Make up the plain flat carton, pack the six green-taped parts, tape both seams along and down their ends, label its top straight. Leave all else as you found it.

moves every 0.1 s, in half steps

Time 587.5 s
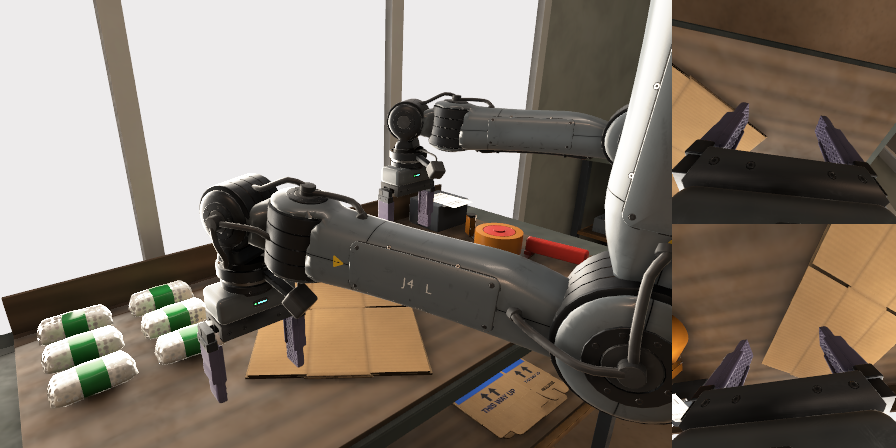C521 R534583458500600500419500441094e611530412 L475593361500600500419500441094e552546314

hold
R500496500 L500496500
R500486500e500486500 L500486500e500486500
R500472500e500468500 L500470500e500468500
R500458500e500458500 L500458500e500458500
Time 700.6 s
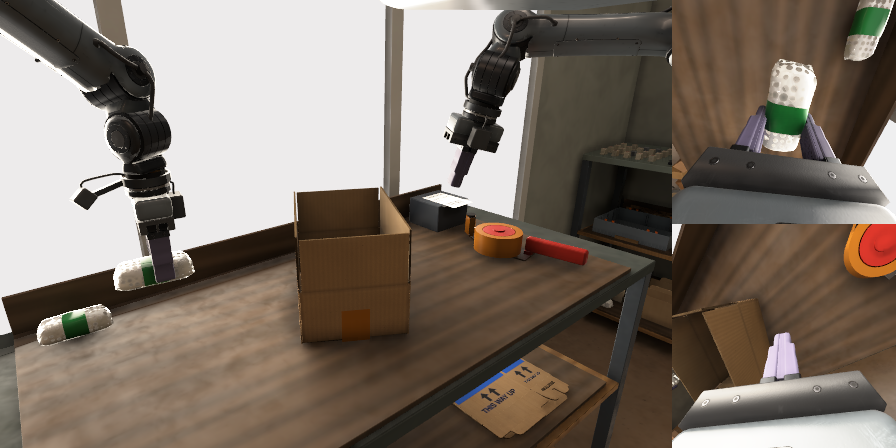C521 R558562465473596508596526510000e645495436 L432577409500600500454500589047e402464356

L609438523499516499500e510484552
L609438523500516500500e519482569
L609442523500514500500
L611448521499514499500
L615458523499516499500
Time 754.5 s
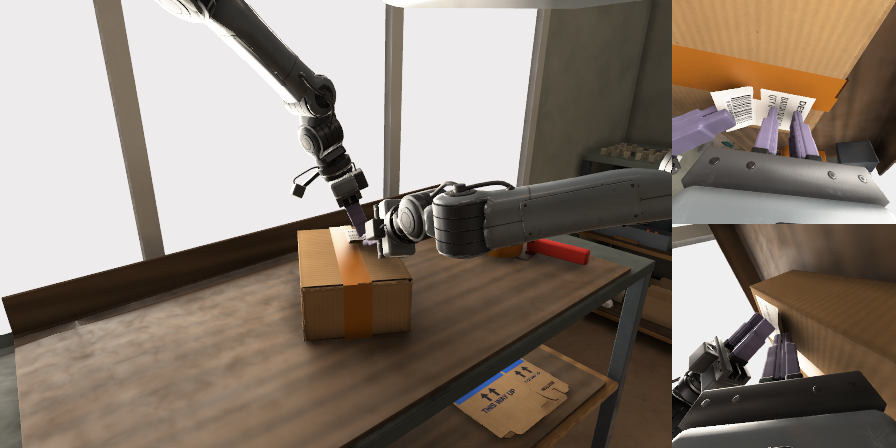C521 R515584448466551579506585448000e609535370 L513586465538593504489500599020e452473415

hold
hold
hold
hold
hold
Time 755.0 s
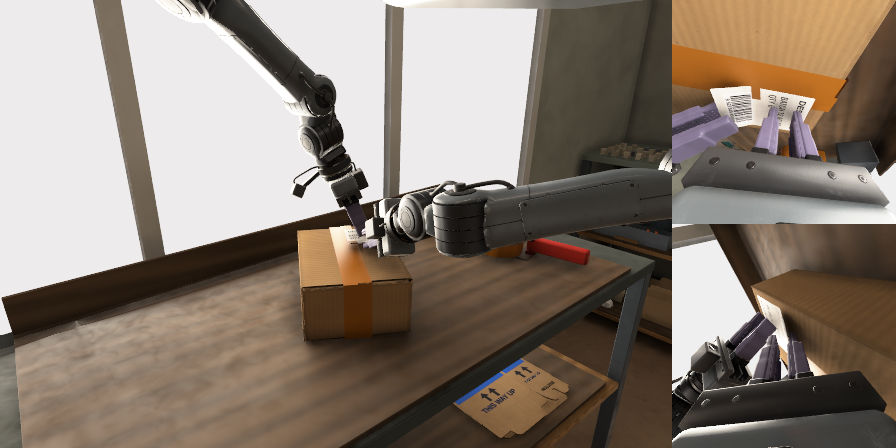C521 R515583448466551579505585448015e609535371 L513586465537593504489500599019e452473415

R500504497
R500500500
R500498494
R501498484
R504500467
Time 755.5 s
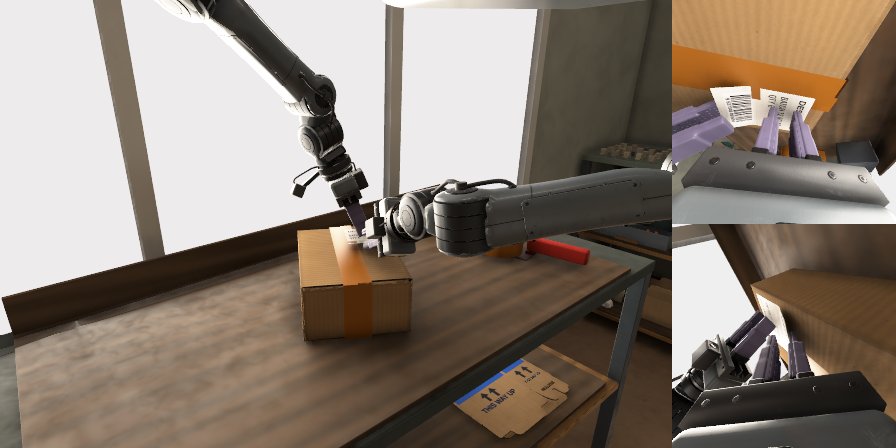C521 R515583446465551579505585447016e609535370 L513586465538593504489500599019e452473415

R508500455
R518488453
R539470460
R556456468 L500500497
R568448471 L500490497
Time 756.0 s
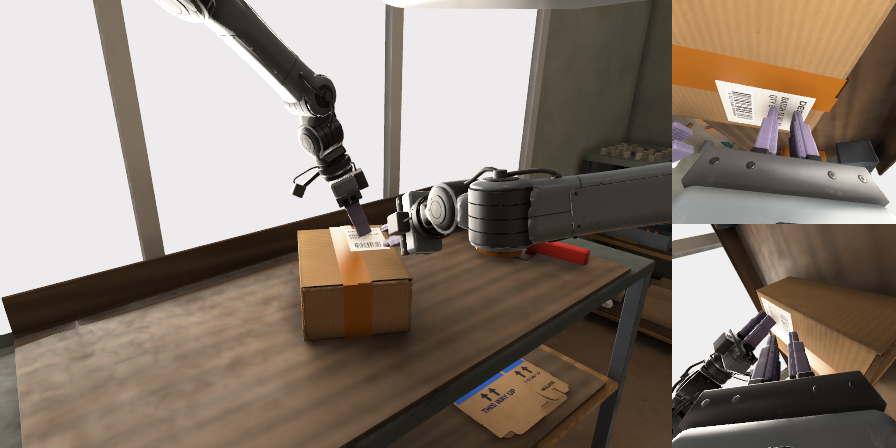C521 R525575435465552578505584447016e618532363 L513585464537593504489500599020e452473415

R562450477 L503484480
R548460482 L505488452
R528474488 L505498438
R511490494 L505506441
L504510459
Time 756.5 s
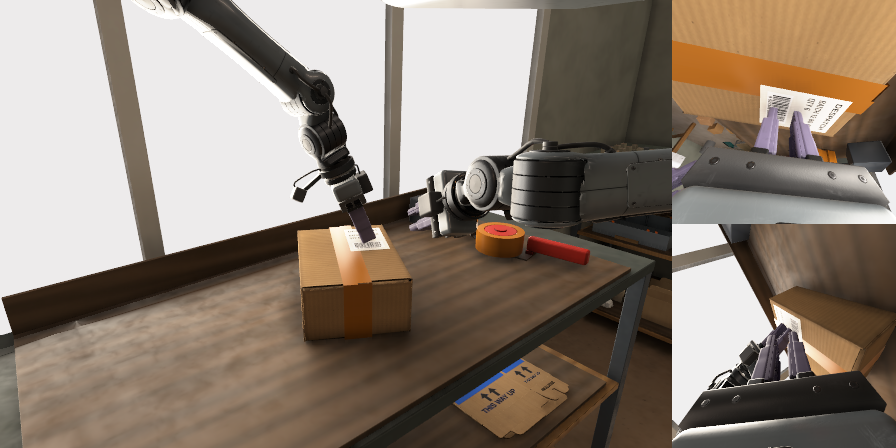C521 R534568431465552578505584447016e630528360 L514584451537593504489500599020e445472411

L501514482e499504499
L501514496
hold
hold
hold
L501488501
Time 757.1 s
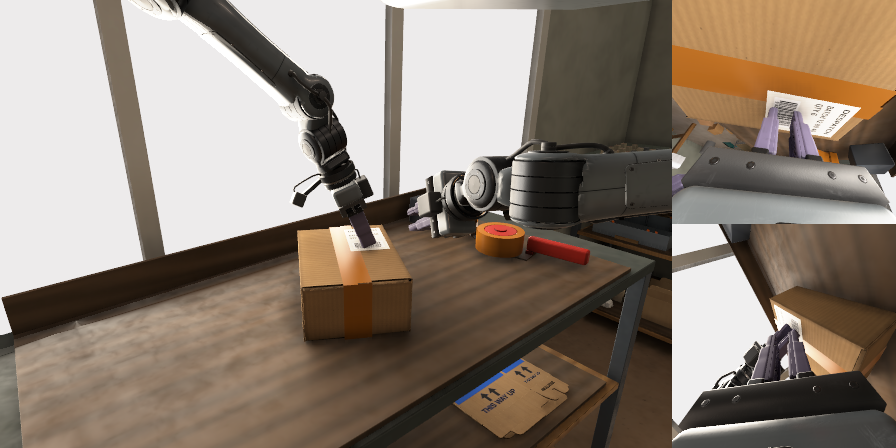C521 R534568431465551579505585447016e630528360 L514586450537593504489500599020e444472411

L500470500
L493448499
L482438493500500500512
L460442483
L440452475500500500523e443456467
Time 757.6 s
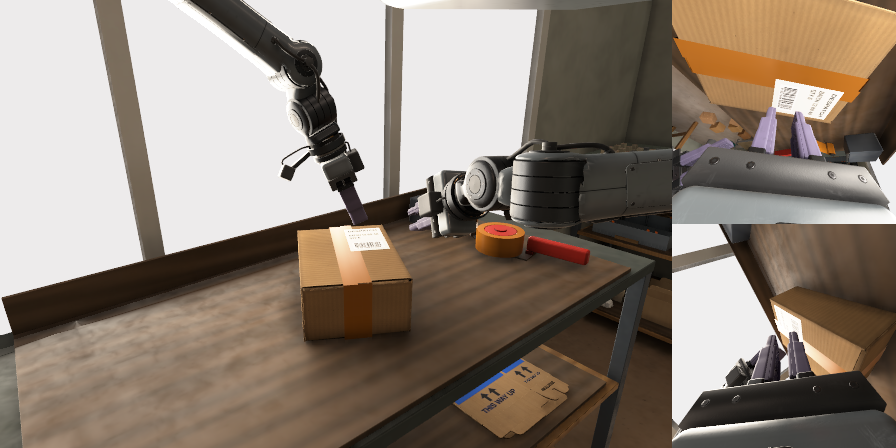C521 R534568431465551579505585447016e630528360 L508571448537593504489500599031e436463408

L429458470e442456462
L423462467500502500516e440462455
L420464464e439466446
L423464467500500500506e444464445
L439472474
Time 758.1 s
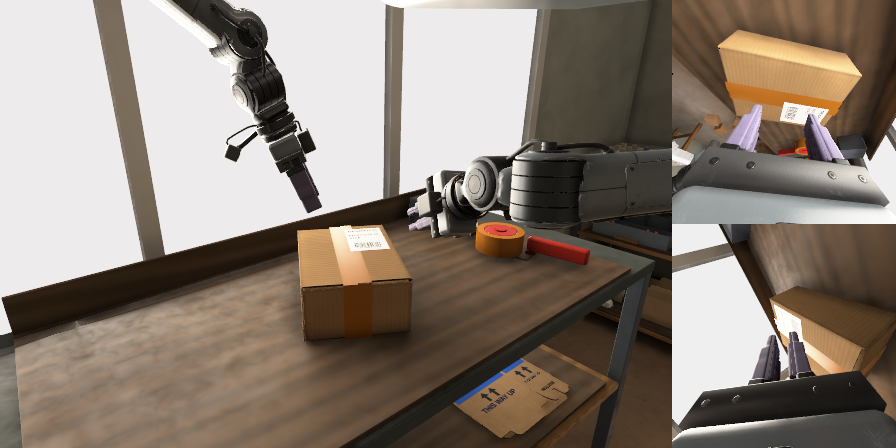C521 R534568431465551579505585447016e630528360 L487561439537593505489499599060e420452394

L457480481
L479490490
hold
hold
hold
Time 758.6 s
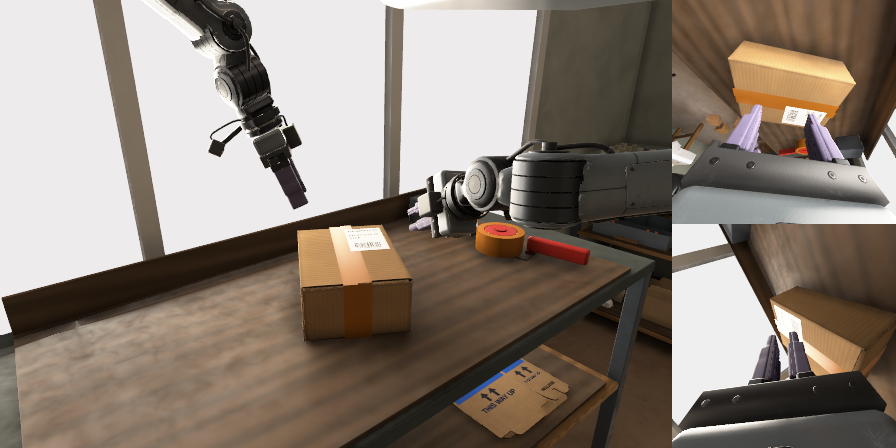C521 R534568431465551579505585447016e630528359 L483559437537593504489500599060e416450390

hold
hold
hold
hold
hold
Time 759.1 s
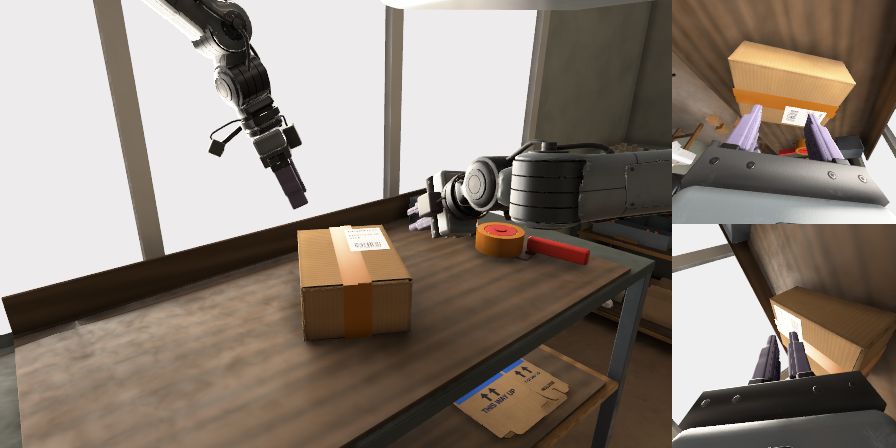C521 R534568431465551579505585447016e630528359 L483559437537593504489500599060e416450390

hold
hold
hold
hold
hold
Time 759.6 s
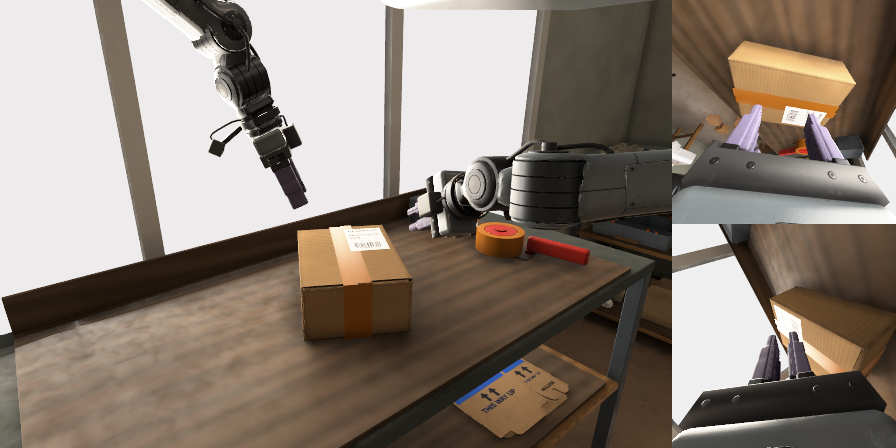C521 R534568431465551579505585447016e630528360 L483559437537593504489500599060e416450390

done
